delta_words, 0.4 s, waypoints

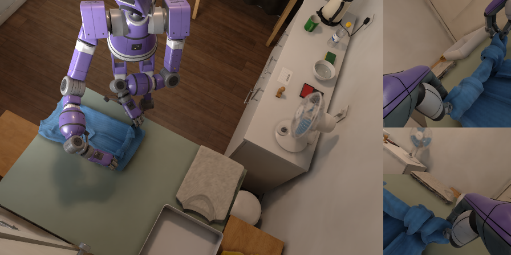R -143 1521 442, 32 94 -11, 90 -34 -29, 0, tips 15 48 120, 18 60 125, 4 57 124, -12 54 122. L -47 1529 668, 22 94 -26, -61 34 72, 1, tips 15 -44 122, 17 -60 125, 3 -59 125, -13 -54 121. Base. Camera 2426, 15 91 40, 99 -16 0

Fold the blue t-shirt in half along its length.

R left 1 tipaway 0t504520489i501480492m500494497r500500500 L left 1 tipaway 0 close 1t504474486i503522491m501510495r500500500 B452433501
